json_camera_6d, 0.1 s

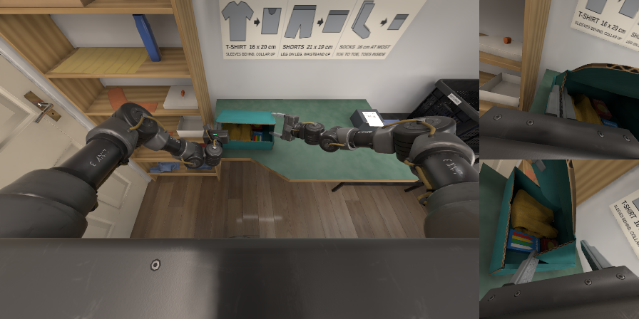R 166 -178 796, -68 -34 65, 3 -89 -45, 81. L -104 -174 794, 2 -75 66, 100 -2 -6, 2. Base. Head 0 57. Camera 711, 0 -54 -84
{"right": {"position": [0.166, -0.178, 0.796], "rotation": [-0.732, 0.285, -0.618, 0.027, -0.895, -0.445], "gripper": 0.081}, "left": {"position": [-0.104, -0.174, 0.794], "rotation": [-0.057, -0.665, -0.745, 0.998, -0.020, -0.059], "gripper": 0.002}, "base": [0.000, 0.000, 0.000], "head": [0.000, 1.002]}

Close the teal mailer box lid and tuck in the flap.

{"right": {"position": [0.158, -0.182, 0.803], "rotation": [-0.737, 0.280, -0.615, 0.032, -0.895, -0.445], "gripper": 0.078}, "left": {"position": [-0.104, -0.174, 0.794], "rotation": [-0.058, -0.664, -0.746, 0.998, -0.023, -0.057], "gripper": 0.000}, "base": [0.000, 0.000, 0.000], "head": [0.001, 1.001]}
